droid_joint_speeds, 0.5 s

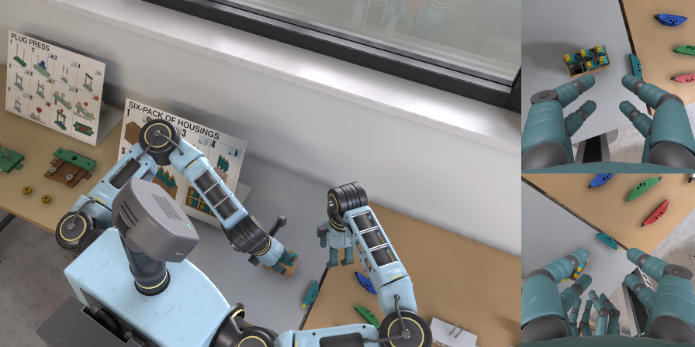R joints 114 59 -99 113 -75 96 11, 424 -232 228, 0 0 -100, -73 -68 0, 42, tips 18 -29 130, 19 29 131, -19 29 131, -19 -29 131. L joints 108 3 -100 113 -102 74 16, 364 -106 162, 40 -16 -90, -15 -98 11, 30, tips 19 23 131, 19 -23 131, -19 -23 131, -19 23 131. Torso joints 712. Base. Camera -215 -414 1290, 54 34 -77, 56 -83 2

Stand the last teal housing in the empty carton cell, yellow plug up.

[-0.54, -0.02, -0.23, 0.18, -0.59, -0.52, -1.12, 0.62, 0.000, 0.000, 0.000, 0.000, 0.000, 0.000, 0.000, 0.000, 0.000, 0.000, 0.000, 0.000, -0.09, 0.37, 0.09, -0.39, 0.64, 0.38, -0.85, 0.73, 0.000, 0.000, 0.000, 0.000, 0.000, 0.000, 0.000, 0.000, 0.000, 0.000, 0.000, 0.000, 0.000, 0.000, 0.000, 0.000]
